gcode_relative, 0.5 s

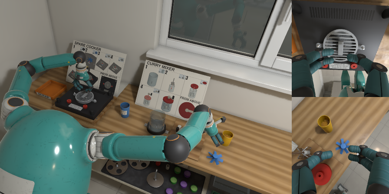R 431 -663 148, 32 -40 -86, -79 -61 0, 35, tips 0 -26 129, 12 26 131, -12 26 131. L 526 163 112, -1 0 -100, -4 -100 0, 29, tips 0 23 129, 12 -22 131, -12 -23 131. Base. Camera -462 -585 1043, 74 25 -63, 36 -93 6

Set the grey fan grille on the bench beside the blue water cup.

T1 G91 G1 X0.0 Y0.0 Z0.0 A0.0 B0.0 C0.0 S34.9
T2 G91 G1 X-1.2 Y0.4 Z-41.1 A0.0 B0.0 C0.0 S28.7
